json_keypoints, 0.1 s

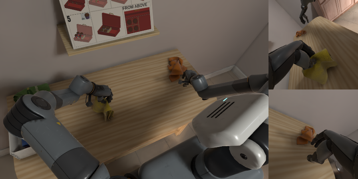R 510 -473 881, 16 -11 -98, 79 -58 19, 40, tips 17 18 124, 26 75 125, 6 75 125, -15 75 121. L 557 58 911, 0 1 -100, -3 100 0, 1, tips 17 -44 121, 25 -61 125, 6 -62 125, -13 -55 121. Base. Camera 66 227 1757, 48 -34 -81, -46 -88 10
{"right": {"points": [490.3, -459.7, 998.3, 485.9, -455.0, 874.8, 533.2, -490.0, 886.3], "thumb": [16.7, 18.4, 123.6], "index": [26.1, 74.8, 124.8], "middle": [5.6, 75.1, 124.6], "ring": [-15.1, 75.3, 121.2]}, "left": {"points": [556.7, 57.8, 1030.6, 556.9, 68.9, 910.7, 557.5, 47.9, 910.6], "thumb": [16.9, -43.9, 120.9], "index": [24.8, -61.0, 124.9], "middle": [5.6, -61.7, 124.7], "ring": [-13.2, -54.6, 121.4]}, "base": [0.0, 0.0, 0.000]}

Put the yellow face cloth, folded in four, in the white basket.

{"right": {"points": [490.3, -459.6, 998.4, 486.0, -455.0, 874.9, 533.1, -489.9, 886.4], "thumb": [16.9, 18.3, 123.6], "index": [26.2, 74.8, 124.8], "middle": [5.6, 74.8, 124.7], "ring": [-15.2, 75.1, 121.2]}, "left": {"points": [557.0, 64.0, 1047.2, 556.7, 75.1, 927.3, 557.9, 55.1, 927.1], "thumb": [21.5, -70.7, 106.2], "index": [22.8, -38.2, 115.0], "middle": [5.6, -49.8, 119.5], "ring": [-13.3, -54.5, 121.3]}}
